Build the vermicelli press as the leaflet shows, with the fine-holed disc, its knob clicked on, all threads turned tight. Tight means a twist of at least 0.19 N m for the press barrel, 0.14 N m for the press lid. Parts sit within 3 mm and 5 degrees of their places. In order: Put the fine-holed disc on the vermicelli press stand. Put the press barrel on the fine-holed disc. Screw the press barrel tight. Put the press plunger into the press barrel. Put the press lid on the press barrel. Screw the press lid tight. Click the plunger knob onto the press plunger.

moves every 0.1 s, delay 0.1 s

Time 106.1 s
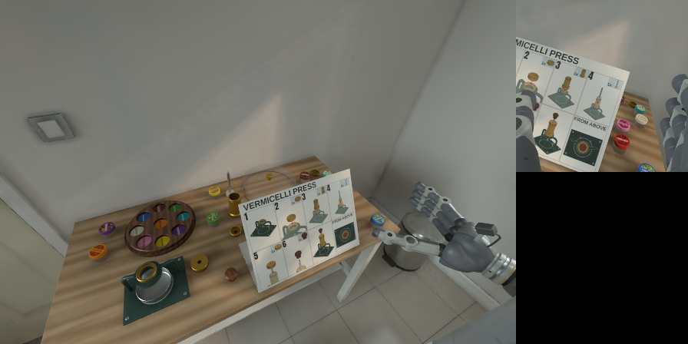C538 R600613341442508581579481558152t500408676i530590678m500590678r470590678e577536261

hold
Ri500503499r500503499
Ri500513494r500513494
Ri500520490r500520490
Ri500528483r500528483
Ri500522485r500522485
Ri500512491r500512491
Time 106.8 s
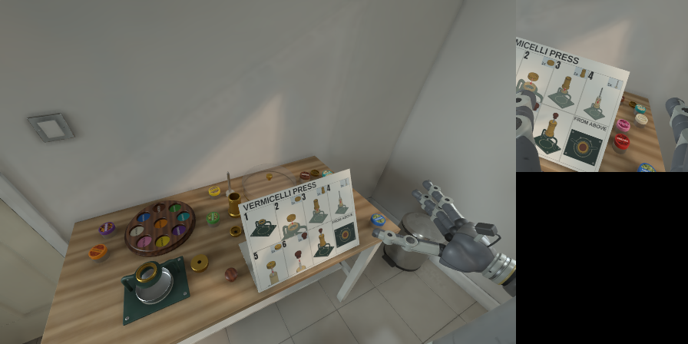C538 R600613341442508581579481558152t500407676i530615665m500590678r470615665e577536261

Ri500506495r500506495
Ri500503497r500503497
Rt500501500m500499500
R502498501501500495500t500509500i500502498m500491500r500502498
R506496502502501486500t500512500m500488500
R509493504503501476500t500511499m500489499
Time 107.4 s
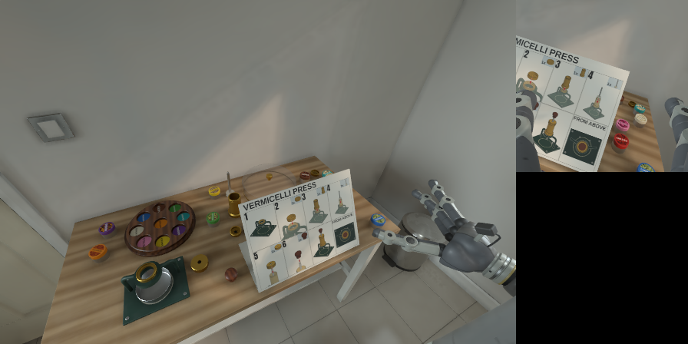C538 R601613341442510581578475558149t500412677i530621660m500584679r470621660e575535260

R513490505503500467500t500509499m500490499
R515489506503499461500t500508500m500489500
R516488507503497458500t500507500m500488500
R517488507502495458500t500507500m500488500
R517488507500493458500t500507500m500488500
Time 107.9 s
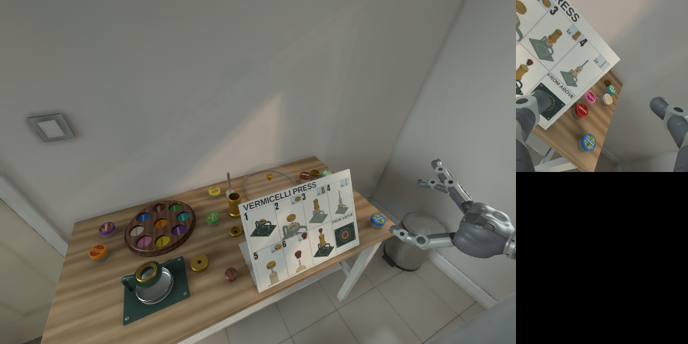C538 R608609344455537581547432556120t500425676i530622660m500568678r470622660e561531256

R516488507499492458500t500507500m500488500
R515488507498490458500t500508500m500488500
R516489507495489459500t500509499m500488498
R517489508494488460500t500509500m500488493
R515489508492486460500t500510500m500489489
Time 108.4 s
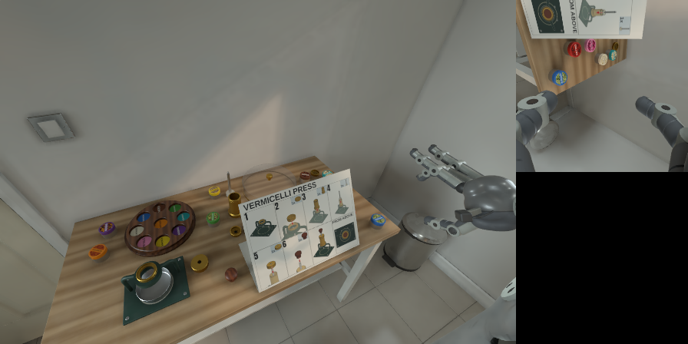C538 R618603348483565574474424560092t500435676i530622660m500550678r470622660e547530251

R515490507490485461500t500510500m500494493
R515489508488484462500t500510500m500497495
R516490508486483463500t500509498e490501500
R515491507485484465500t500511491e492501502
R514492507485485468500t500510491e495500502
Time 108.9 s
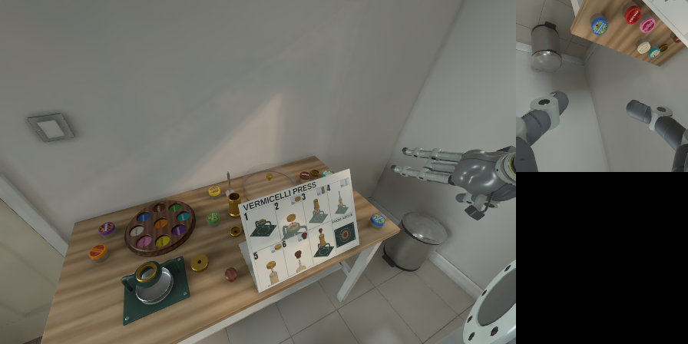C538 R628597352517579559417479551067t500448676i530622660m500538667r470622660e540530249

R512494506486487474500t500507501i500501499m500491497r500501499
R509496504489491482500t500500501i500503497m500500499r500503497
R505498502493495490500t500503495m500501500
Rt500507495i500501499m500495498r500501499
R500501500500500499500t500500496i500503497m500503501r500503497
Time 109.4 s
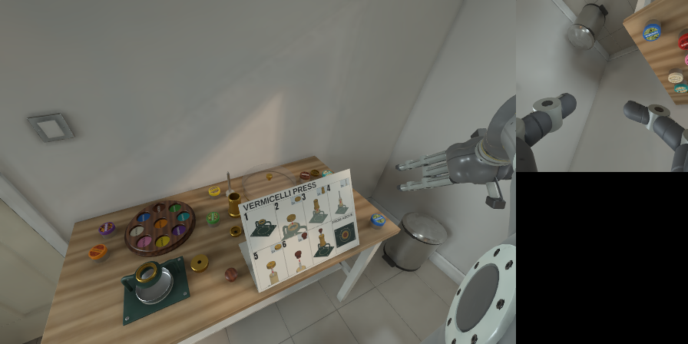C538 R634593354539578548409527531055t500458670i530621660m500536665r470621660e539531250

Rt500498497i500505496r500505496
Rt500497497
Ri500504496m500502500r500504496
Ri500501499r500501499 B500500495
B500500484
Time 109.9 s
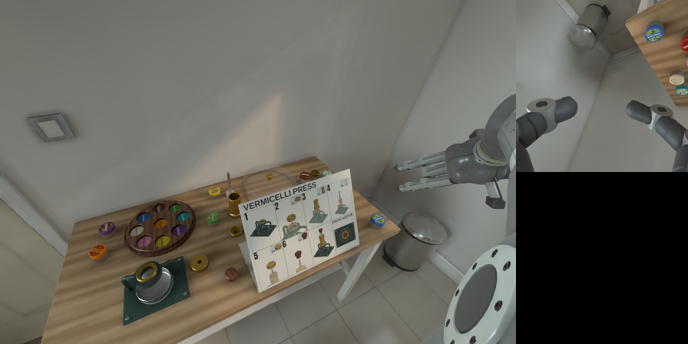C538 R634593355540578548409528531055t500460663i530625657m500538666r470625657e539531250

B500500468
R501500499 B500500454
B500500442
R501500499 B500500435
B500500431
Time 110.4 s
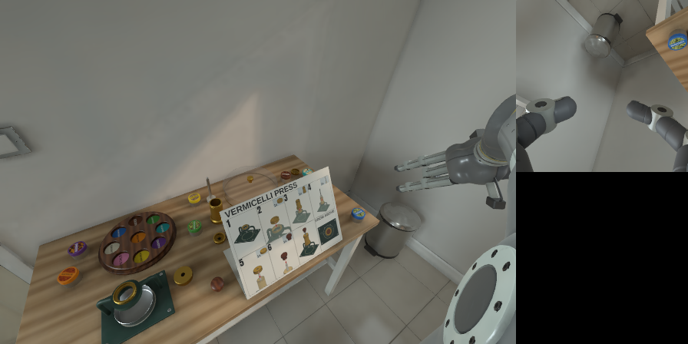C538 R634593354540578548409528531056t500459663i530625657m500538666r470625657e540531250

B500500432
B500500436
B500500444
B500500455
B500500468
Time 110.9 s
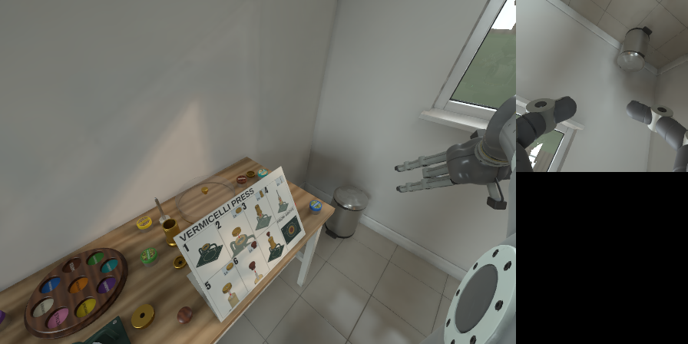C538 R634593354540578548409528531056t500459663i530625657m500538666r470625657e539531250

R499500501 B500500484
B504500493
R498500501 B515500488
B529499476
R502502502 B541499464
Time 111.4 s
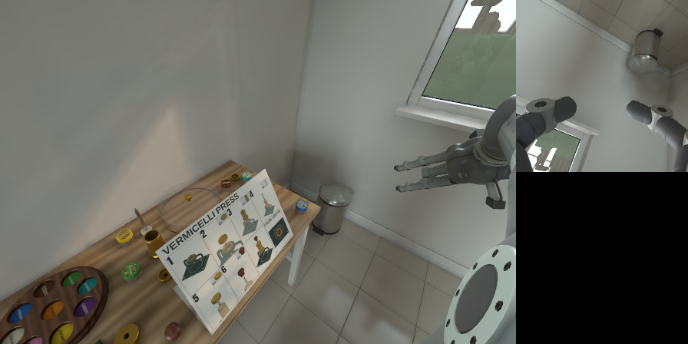C538 R634593355540578548409528531056t500459663i530625657m500538666r470625657e539531250

B551498457
B556498452
R501500501 B558497450
B556497452
B550498458
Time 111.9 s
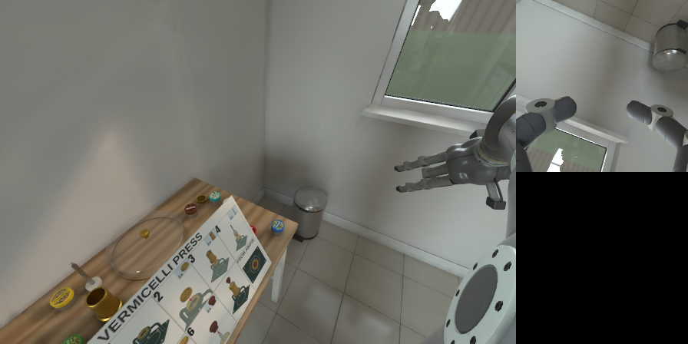C538 R634593354540578548409528531056t500459663i530625657m500538666r470625657e540531253

B541499467
B529499476
R499499499 B514500487
R498499499 B503500499
B499500507
